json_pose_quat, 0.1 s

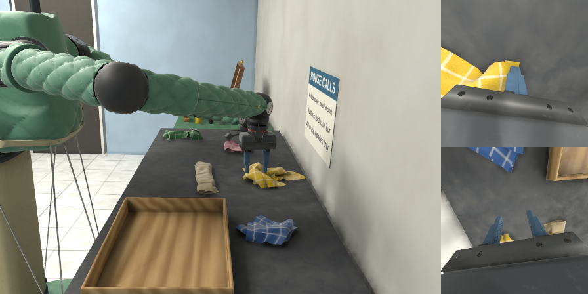R 840 -234 985, 0 0 -100, -98 -18 0, 50. L 837 131 864, 0 0 -100, 6 100 0, 0. Base. Camera 720 -1458 1431, 0 96 -29, 100 0 2
{"right": {"position": [0.840, -0.234, 0.985], "rotation": [0.001, 0.767, -0.642, 0.001], "gripper": 0.050}, "left": {"position": [0.837, 0.131, 0.864], "rotation": [0.001, 0.030, 1.000, -0.001], "gripper": 0.000}, "base": [0.000, 0.000, 0.000]}

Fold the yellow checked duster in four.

{"left": {"position": [0.827, 0.152, 0.862], "rotation": [-0.003, 0.091, 0.996, 0.002]}}
